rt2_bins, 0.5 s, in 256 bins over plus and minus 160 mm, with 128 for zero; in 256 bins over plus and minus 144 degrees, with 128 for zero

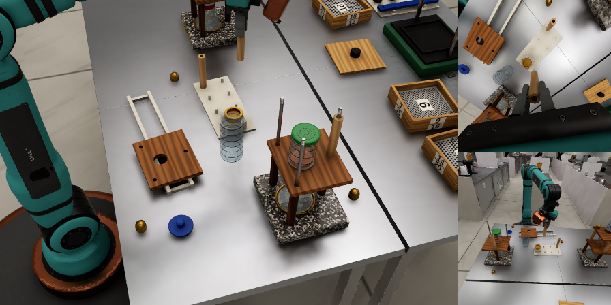R 592 -34 300, 0 1 -100, 77 64 1, 19. Base. Camera -37 -847 1008, 39 54 -75, 81 -59 0

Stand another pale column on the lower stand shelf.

0 100 45 169 128 128 128 235 128 128 128
